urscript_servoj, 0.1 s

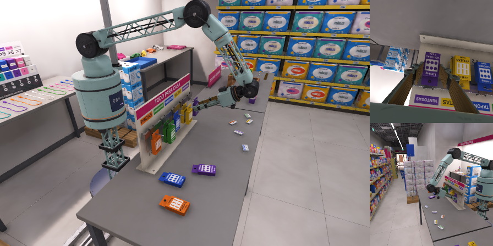R joints -10 72 74 9 96 5, 652 155 1006, -88 0 -47, 0 -100 0, 54. Torso joints 340. Base. Camera 1068 -979 1574, -36 79 -50, 91 41 -1
servoj([-0.1661, 1.2537, 1.2887, 0.1491, 1.6756, 0.0938])
rq_move(176)
set_torso([0.340])
set_base([0.000, 0.000, 0.0000])

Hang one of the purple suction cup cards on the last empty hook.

servoj([-0.1701, 1.2323, 1.3533, 0.1512, 1.6310, 0.0897])
rq_move(179)
set_base([0.000, 0.000, 0.0002])
